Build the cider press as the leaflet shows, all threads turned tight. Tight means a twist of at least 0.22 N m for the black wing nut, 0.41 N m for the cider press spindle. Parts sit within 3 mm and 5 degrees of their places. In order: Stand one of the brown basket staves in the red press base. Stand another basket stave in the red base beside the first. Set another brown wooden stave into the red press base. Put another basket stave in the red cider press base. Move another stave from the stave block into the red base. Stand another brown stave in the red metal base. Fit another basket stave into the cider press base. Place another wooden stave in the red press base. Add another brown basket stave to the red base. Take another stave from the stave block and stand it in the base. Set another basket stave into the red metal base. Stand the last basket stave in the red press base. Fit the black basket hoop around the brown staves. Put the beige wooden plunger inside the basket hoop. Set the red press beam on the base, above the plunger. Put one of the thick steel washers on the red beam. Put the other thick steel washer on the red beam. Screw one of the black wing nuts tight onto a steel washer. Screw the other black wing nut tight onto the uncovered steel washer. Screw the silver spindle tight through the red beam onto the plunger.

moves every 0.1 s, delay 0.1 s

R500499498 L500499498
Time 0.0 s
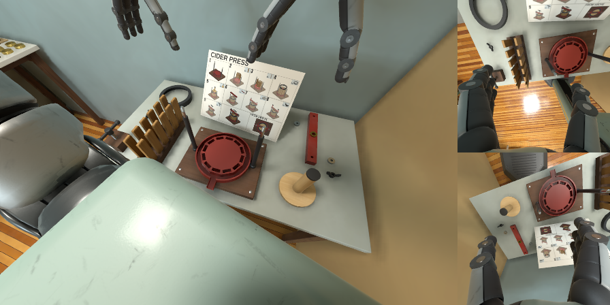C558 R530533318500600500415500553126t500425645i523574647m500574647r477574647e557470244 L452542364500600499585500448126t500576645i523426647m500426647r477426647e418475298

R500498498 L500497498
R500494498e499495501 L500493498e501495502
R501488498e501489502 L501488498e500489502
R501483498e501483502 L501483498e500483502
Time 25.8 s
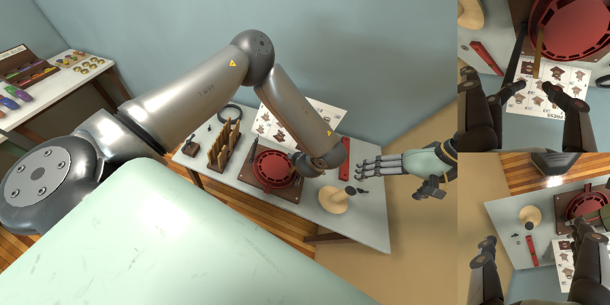C558 R618606291500600500415500553126t500425645i523574647m500574647r477574647e628508221 L579641330534579551412507547026t500523645i523405636m500479647r477406636e510538331

L454471508491499505500i500493494
L443487511489500505500i500497497r500498498e445485530
L438499512487500506500e439493529
L437506511488500506500e439501525
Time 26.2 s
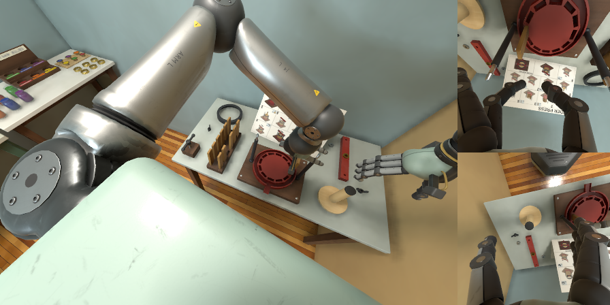C558 R617606291500600500415500553126t500425645i523574647m500574647r477574647e628508221 L563627334529586542411508545026t500523645i523397629m500479647r477398630e492526342

L438509510489500505500r500496497e436504521
L440510510490500505500r500496496
L438510511490500505500
L438510510490500505500r500499499
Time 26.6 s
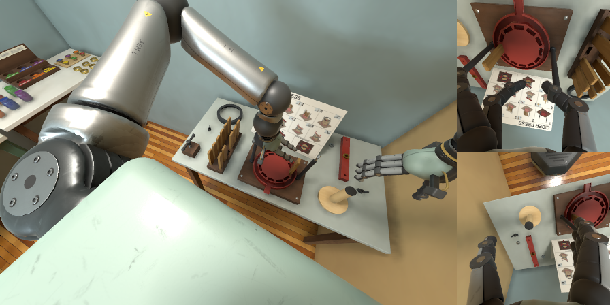C558 R618606291500600500415500553126t500425645i523574647m500574647r477574647e629508220 L537630338522594527411508544026t500523645i523398629m500479647r477398630e465527350

L439511510490500505500e436509499
L439513511489499505500e438510494
L441516511489499505500e443513491
L447522509490500505500e452521490
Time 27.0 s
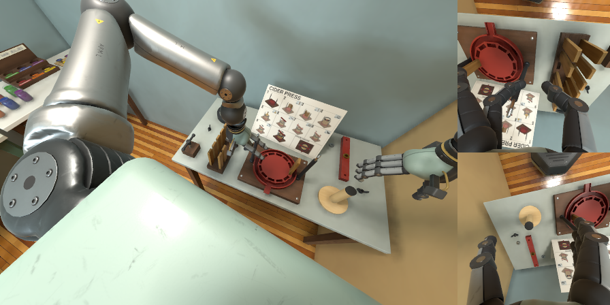C558 R618605291500600500415500553126t500425645i523574647m500574647r477574647e629508220 L511635342515598511410509543026t500523645i523398629m500479647r477397629e436532350

L453528508491500505500e462528491
L470527505493500503500e481521495
L486522503496500502500
L497513500
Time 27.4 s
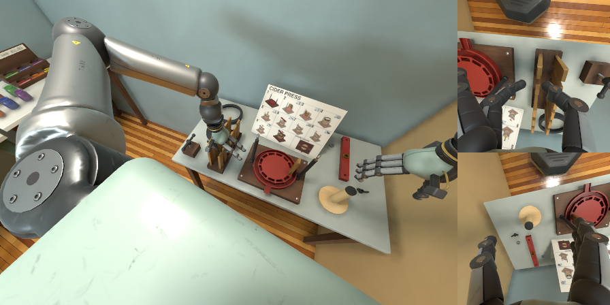C558 R618605291500600500415500553126t500425645i523574647m500574647r477574647e629508221 L492646346509600498409509541026t500523645i523398629m500479647r477397629e419541346

L500505499
hold
hold
hold
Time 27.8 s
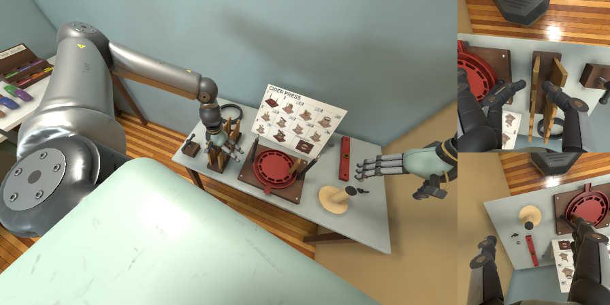C558 R618605291500600500415500553126t500425645i523574647m500574647r477574647e629508221 L490650346508600497409509541026t500523645i523398629m500479647r477397629e419542347

hold
hold
hold
L501500498
L502500498
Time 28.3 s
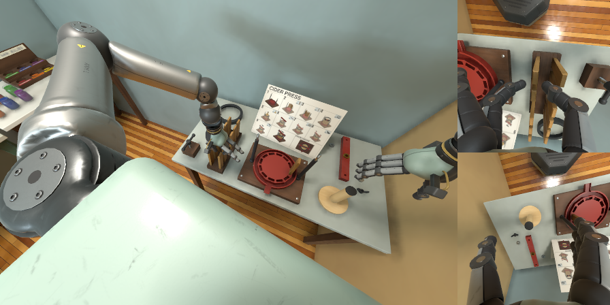C558 R618605291500600500415500553126t500425645i523574647m500574647r477574647e629508220 L491650346508600497409509541026t500523645i523398629m500479647r477397629e420542347

hold
hold
hold
L499509499
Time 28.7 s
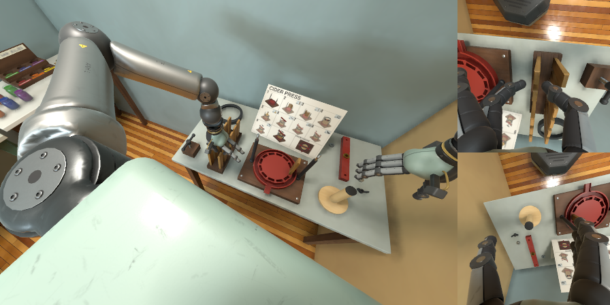C558 R618605291500600500415500553126t500425645i523574647m500574647r477574647e629508221 L491650346508600497409509541026t500523645i523398629m500479647r477397629e420542347

L499519500499499500500e506512503
L499522500e505519503
L500518500500500500500t500498500m500502500e505515502
L499512499t500495500m500506500e503509501
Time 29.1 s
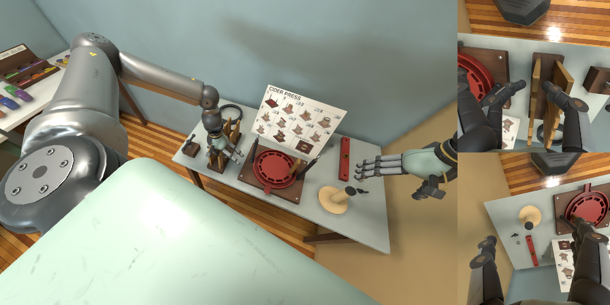C558 R618606291500600500415500553126t500425645i523574647m500574647r477574647e629509221 L491658346508600495409509540026t500523645i523398629m500479647r477397629e421547348

L499505499t500495500
Lt500495500m500506500
Lt500495500m500506500
L500499499t500495500m500506500
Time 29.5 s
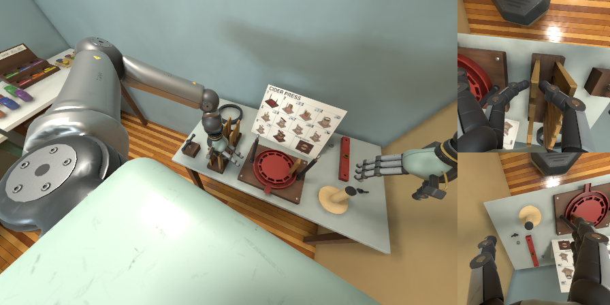C558 R618606291500600500415500553126t500425645i523574647m500574647r477574647e629508221 L491660346508600496409509541014t500518645i523398629m500485647r477397629e422550348

Lt500495500m500506500
Lt500499500m500502499
Lt500491496i500503502m500516492r500503503
L500497499t500482491i500505504m500529483r500506505
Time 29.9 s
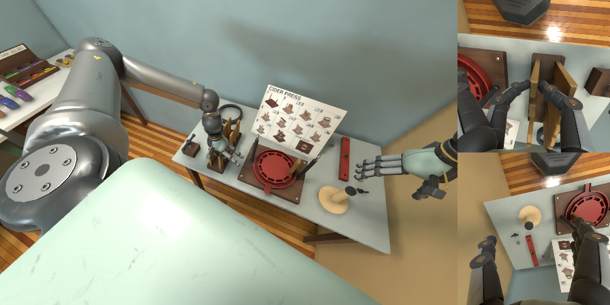C558 R618606291500600500415500553126t500425645i523574647m500574647r477574647e629508221 L491660346508600496409509541009t500515645i523398629m500488647r477397629e422550348

L500486499t500475486i500506505m500537476r500506505
L500472499i500506505r500506505
L504460497500498500500t500476487i500506505r500506505
L509453495500496500500i500507505r500506505
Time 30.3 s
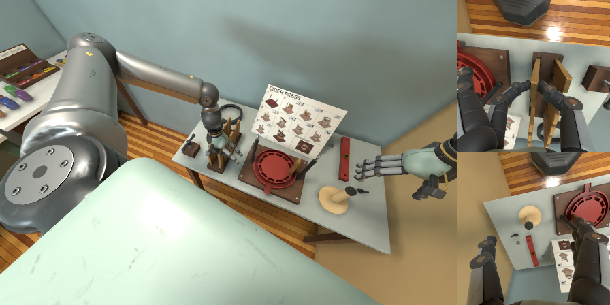C558 R618606291500600500415500553126t500425645i523574647m500574647r477574647e629508220 L491652346508600496409509540005t500513644i523404635m500490646r477404635e420547347

L522453493500494500500i500507504r500507505e515476504
L535455490500493501500i500507504r500504503
L544462487500492501500i500507504
L551468484500492500500i500506504r500501501
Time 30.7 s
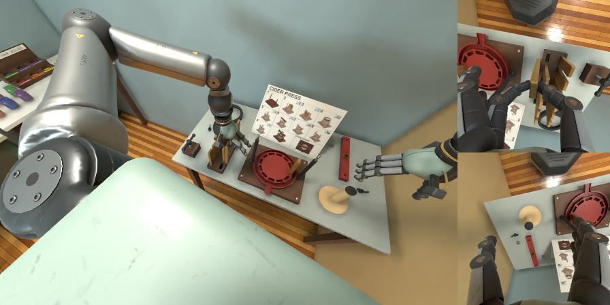C558 R618605291500600500415500553126t500425645i523574647m500574647r477574647e630508221 L500635344508600497406509533005t500513644i523412639m500490646r477410639e426538349

L554475483499493500500i500506503
L554478484500493500500i500507503e558484504
L555479487500493499500e557477498
L557478491500493499500e557475493
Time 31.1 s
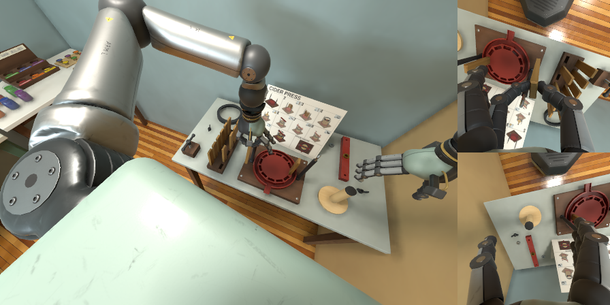C558 R618606291500600500415500553126t500425645i523574647m500574647r477574647e629508220 L526622336508600498403508521005t500513644i523420644m500490646r477411640e448530352

L556479497500493500500e553483491
L556480502500494499500e552489488
L556480507500494499500
L554481511500493499500
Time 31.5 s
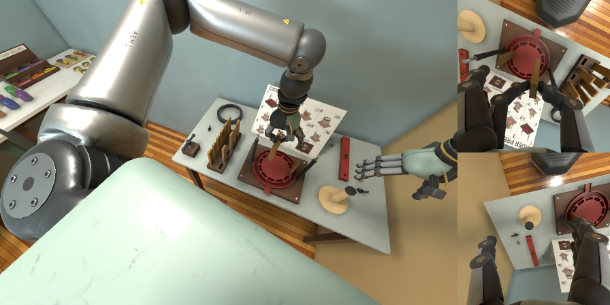C558 R618606291500600500415500553126t500425645i523574647m500574647r477574647e629508221 L550613336508600499401508511005t500513644i523422644m500490646r477411640e471522348

L555483514500492499500e552488475
L555488514501492500500e553492471
L552502514502491499500e553508473
L543521511501491499500
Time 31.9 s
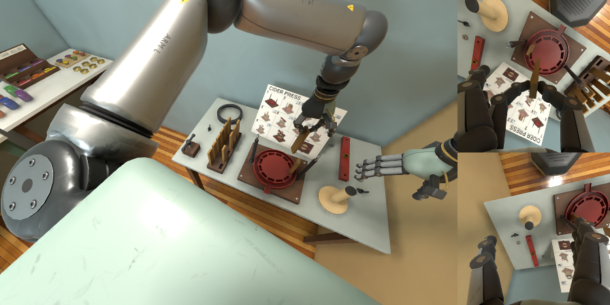C558 R618606291500600500415500553126t500425645i523574647m500574647r477574647e629508221 L575608341508600500400508499005t500513644i523422644m500490646r477411640e493518338

L525541508500494499500
L507555504500497499500
L497560502
L496555501501499499500
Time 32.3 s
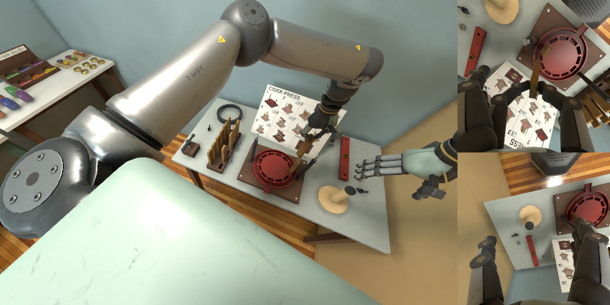C558 R617606291500600500415500553126t500425645i523574647m500574647r477574647e628508221 L585627344508600500401508491005t500513644i523422644m500490646r477411640e507530332

L497542499
L498529498
L499514499
L498505500
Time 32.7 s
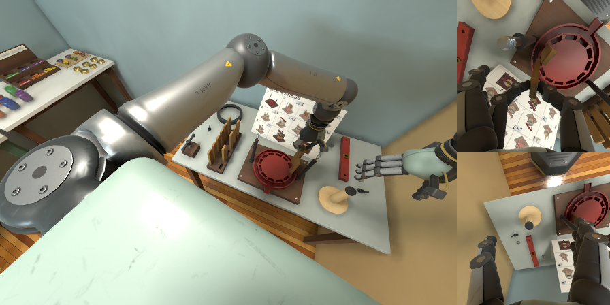C558 R618606291500600500415500553126t500425645i523574647m500574647r477574647e628508220 L585643344509600501401509491005t500513644i523422644m500490646r477411640e509542333

hold
hold
hold
hold
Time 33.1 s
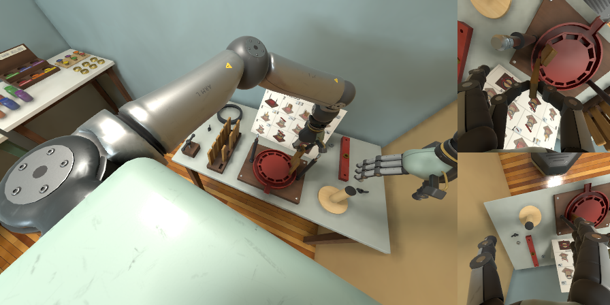C558 R618606291500600500415500553126t500425645i523574647m500574647r477574647e629508221 L585644344509600501401509491005t500513644i523422644m500490646r477411640e509543333

hold
hold
L497499499
L496499500
hold
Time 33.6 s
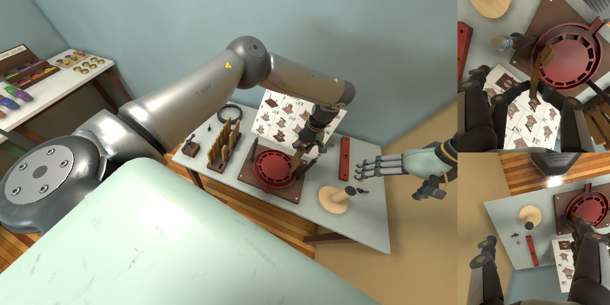C558 R618606291500600500415500553126t500425645i523574647m500574647r477574647e628508221 L585644344509600501401509491005t500513644i523422644m500490646r477411640e509543333

hold
hold
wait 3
L494501497
L491503495
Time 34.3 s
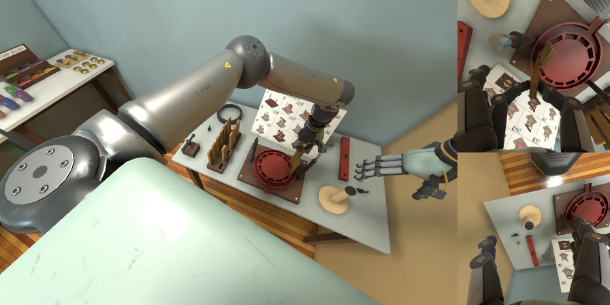C558 R618606291500600500415500553126t500425645i523574647m500574647r477574647e628508221 L584644344509600501401509491005t500513644i523422644m500490646r477411640e509543333

L493506496
L496508498500499500500
L498508500
L499509500
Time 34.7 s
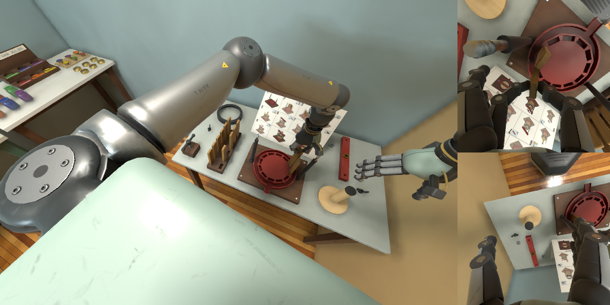C558 R618606291500600500415500553126t500425645i523574647m500574647r477574647e629508221 L582647343509600501401509490005t500513644i523422644m500490646r477411640e507545335

L498512500
L497517499
L497518500500500500500
L498511501
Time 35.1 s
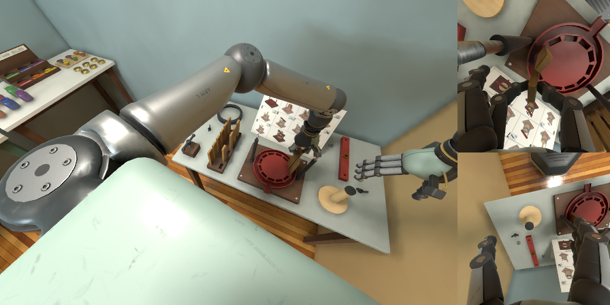C557 R618606291500600500415500553126t500425645i523574647m500574647r477574647e629508221 L583651344509600501401509490005t500512643i523422644m500489646r477411640e508548335

L498506499
hold
hold
L497502499
